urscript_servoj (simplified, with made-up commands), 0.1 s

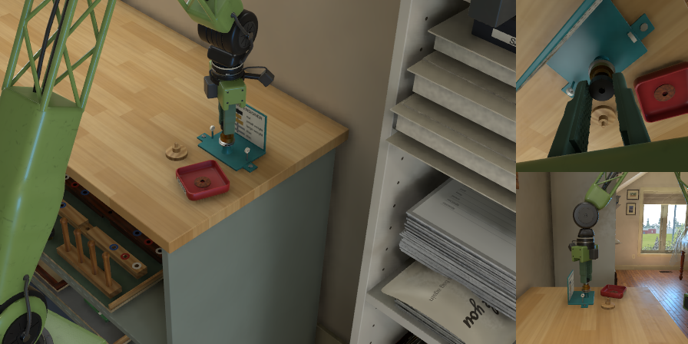R joints 5 25 121 0 35 36, 684 -54 64, 0 0 -100, -66 -75 0, 25. Torso joints 470. Camera -538 -833 1130, 67 39 -63, 52 -86 3
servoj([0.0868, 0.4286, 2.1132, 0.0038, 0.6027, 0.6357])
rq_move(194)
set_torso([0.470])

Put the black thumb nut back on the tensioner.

servoj([0.0890, 0.4291, 2.1149, 0.0062, 0.5992, 0.9852])
rq_move(214)
